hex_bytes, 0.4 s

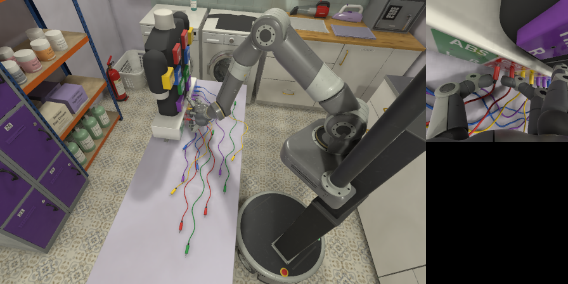R -97 838 870, -55 69 47, 3 -54 84, 14, tips 0 -20 158, 30 117 164, 0 17 160, -30 116 164. Base. Camera 887, 3 76 64, 100 -3 0

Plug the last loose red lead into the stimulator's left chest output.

78E7FC8457627FC8BFE8980080080080081E7EE8008008008008227DB800800800
